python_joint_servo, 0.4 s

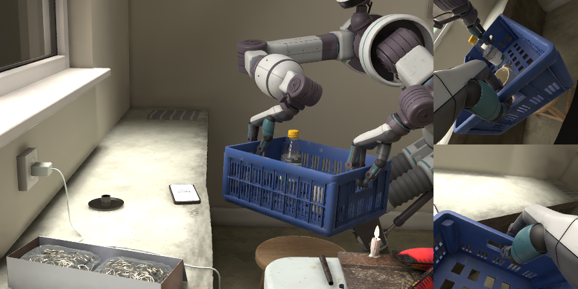R joints 122 -12 -100 99 -123 113 -21, 562 309 730, 17 16 -97, 70 -72 0, 0, tips 21 54 152, 29 66 155, 7 61 153. L joints -4 27 71 130 89 -93 -65, 290 587 730, 18 17 -97, -70 72 0, 0, tips 20 -53 152, 29 -64 153, 6 -62 152. Torso joints 249. Camera 706 2056 1181, -1 -97 -24, -100 0 2
right.servo_j([2.127, -0.214, -1.745, 1.735, -2.140, 1.968, -0.359])
right.gripper.move(0.000)
right.move_thumb(0.021, 0.054, 0.152)
right.move_index(0.029, 0.066, 0.155)
right.move_middle(0.007, 0.061, 0.153)
left.servo_j([-0.074, 0.475, 1.239, 2.271, 1.558, -1.623, -1.140])
left.gripper.move(0.000)
left.move_thumb(0.020, -0.053, 0.152)
left.move_index(0.029, -0.064, 0.153)
left.move_middle(0.006, -0.062, 0.152)
torso.move(0.249)

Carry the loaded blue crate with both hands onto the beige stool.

right.servo_j([1.906, -0.202, -1.766, 1.676, -2.382, 1.980, -0.425])
right.move_thumb(0.026, 0.085, 0.137)
right.move_index(0.029, 0.042, 0.143)
right.move_middle(0.007, 0.054, 0.149)
left.servo_j([-0.065, 0.371, 1.111, 2.203, 1.437, -1.538, -1.288])
left.move_thumb(0.026, -0.082, 0.137)
left.move_index(0.029, -0.043, 0.144)
left.move_middle(0.007, -0.057, 0.149)
